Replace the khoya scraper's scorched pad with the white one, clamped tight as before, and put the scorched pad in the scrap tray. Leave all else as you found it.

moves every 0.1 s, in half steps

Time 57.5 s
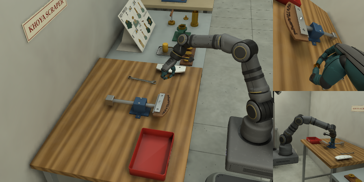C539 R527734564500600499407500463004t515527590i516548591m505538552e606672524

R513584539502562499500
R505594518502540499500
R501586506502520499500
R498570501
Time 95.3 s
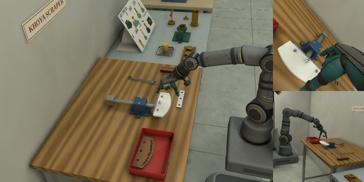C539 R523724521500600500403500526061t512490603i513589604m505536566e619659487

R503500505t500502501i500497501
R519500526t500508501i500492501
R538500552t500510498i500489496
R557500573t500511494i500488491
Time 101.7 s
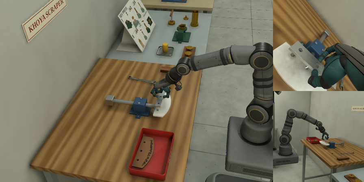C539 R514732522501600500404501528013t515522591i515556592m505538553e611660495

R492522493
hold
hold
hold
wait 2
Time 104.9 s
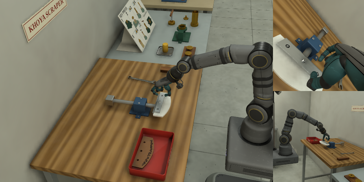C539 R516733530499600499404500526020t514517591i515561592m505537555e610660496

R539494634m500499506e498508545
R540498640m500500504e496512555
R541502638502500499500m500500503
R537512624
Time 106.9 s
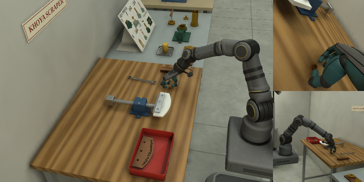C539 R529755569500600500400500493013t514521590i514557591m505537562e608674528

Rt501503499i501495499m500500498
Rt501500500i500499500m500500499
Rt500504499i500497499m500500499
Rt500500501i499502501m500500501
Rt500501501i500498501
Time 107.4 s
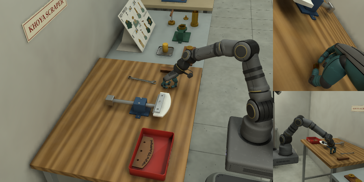C539 R529756569500600500400500493010t514523590i515555591m505536562e608674528

Rt500503501i500496501
Rt500504500
Rt500504500i500495500
Rt500503500i500495500
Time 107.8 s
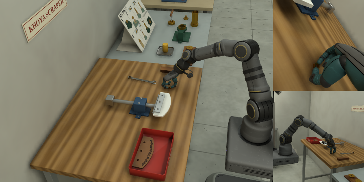C539 R529756569500600500400500493004t514527591i515550592m505536562e608674528

Rt500501500i500497500
Rt500500499i500499499
Rt501502498i501497498m500500498
Rm500500497
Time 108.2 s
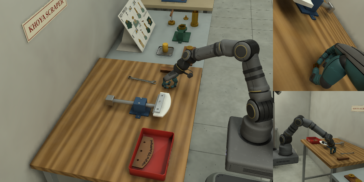C539 R529756569500600500400500493004t515527590i515549591m505536561e608674528

R500496500t501504498i501496498
R500492500m500500497
R500486500
R500482500t500503499m500500497
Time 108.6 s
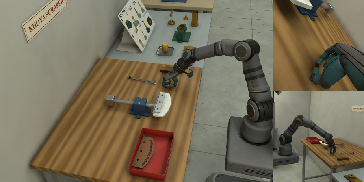C539 R529755569500600500400500493003t515527590i516549591m505537558e608674528

R497476499
R499472498
R500478500m500501498
R500488500
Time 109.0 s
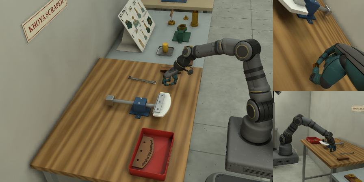C539 R529750569500600500400500493004t515527590i516549591m505537555e608672526

hold
hold
hold
R500472500500496500500
R500442500500490500500
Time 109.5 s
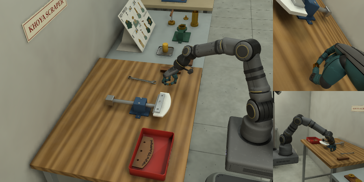C539 R529750569500600500400500493004t515527590i516549591m505538554e608672526

R497412495500474500500
R494406485500458500500
R488418466500442500500
R483440445500432500500
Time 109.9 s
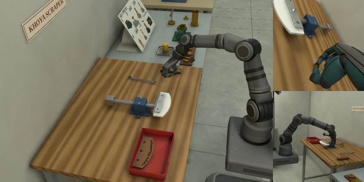C539 R528733566500600500406500467004t515527590i516549591m505538554e608671525

R477468426499420498500
R473486416499414498500
R472496413499410498500
R472500413498408501500
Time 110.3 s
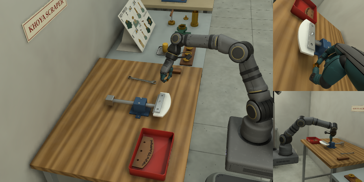C539 R523730552500600501434501425004t515527590i516549591m505538554e603676528

R472500413498408501500
R470500409498408501500
R467500401500410500500
R467502397500414500500
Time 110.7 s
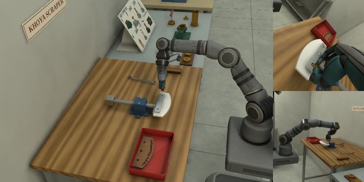C539 R518730535500600500484500401004t515527590i516549591m505538554e591683529

R469504400499430498500
R472510414499450498500
R480518440500472500500
R490524466
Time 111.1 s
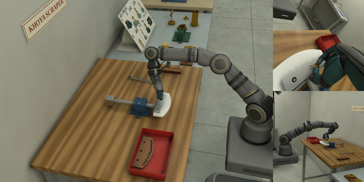C539 R513732522500600500513500401004t515527590i516549591m505538554e581688525

R498518488
R499510498500500500500
R500502500
hold
hold
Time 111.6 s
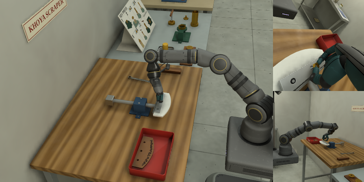C539 R513734521500600500514500401004t515527590i516549591m505538554e581688525

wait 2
R499500503
R499502503
R500506500
R500508500
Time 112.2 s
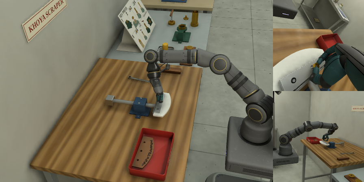C539 R513735521500600500514500401004t515527590i516549591m505538554e581688525

R500508500
hold
R500504500
R500504500
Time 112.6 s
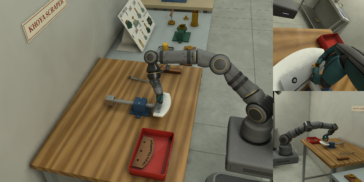C539 R513736521500600500514500401004t515527590i516549591m505538554e581688525

R500506500
hold
hold
hold
hold
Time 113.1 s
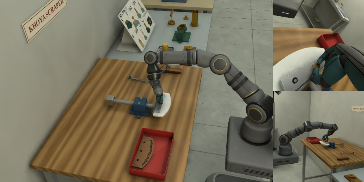C539 R513737520500600500514500401004t515527590i516549591m505538554e581688525

R501498502500508500500
R501498502500524500500
R501498502500552500500
R499498503500588500500
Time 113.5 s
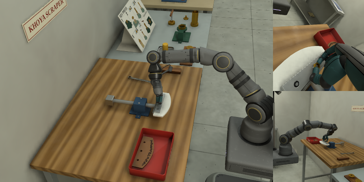C539 R513737521500600500495500400004t515527590i516549591m505538554e584686525

R500498504500616500500
R502500503500632500500
R502500503500634500500
R502500503500636500500
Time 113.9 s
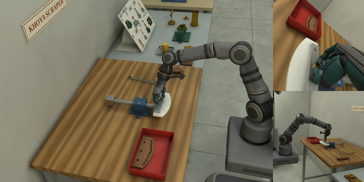C539 R513737521501600500427501432004t515527590i516549591m505538554e599671519

R502500503501634502500
R503500505501632502500
R504500503501624502500
R504498503501610502500t501503500i500495498
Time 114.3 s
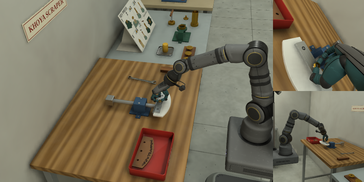C539 R513737522501600500400501494003t515528590i516549591m505538554e608662502

R502498499501598502500
R502498499500590500500
R502498499500590500500i501495498
R500498500502592499500e479502480
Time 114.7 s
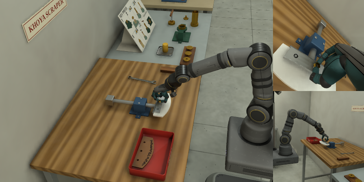C539 R514737521500600498417501555003t515528591i515549592m505538554e609661495

R500498500504600500500
R500498500504614500500
R500498500504626500500
R500498500503634498500
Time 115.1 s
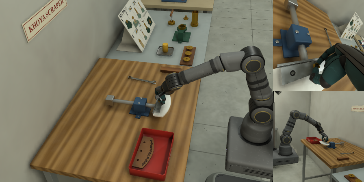C539 R514737521499600499470501595004t515527591i515549592m505537554e601663493

R501498497503636498500
R500498496502636499500
R498498497502636499500
R498498497501636497500
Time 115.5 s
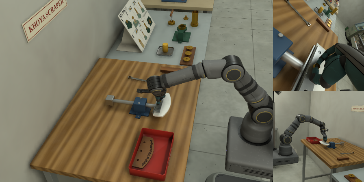C539 R514737521499600499549501587004t514527591i515549592m505537554e583672493

R498500497501610497500
R499500498501566497500
R499498498501526497500
R500498500
